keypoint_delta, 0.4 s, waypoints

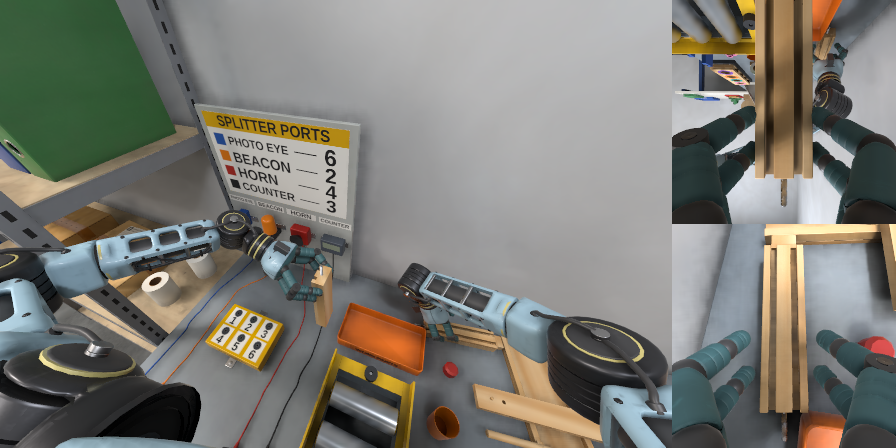R 319 650 291, 56 82 -12, -23 1 -97, 56, tips 19 -36 131, 19 36 131, -19 36 131, -19 -36 131. L -36 427 284, 85 42 -33, 36 0 93, 42, tips 19 29 130, 19 -29 131, -19 -29 131, -19 29 131. Base. Head 22 41. Camera 700, 0 66 75, 100 0 0

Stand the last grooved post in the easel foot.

R499524499501499506500500497t500500500m500500500r500500500 L500500500495499485506499514t500483496i500531488m500530489r500470489 B500500500
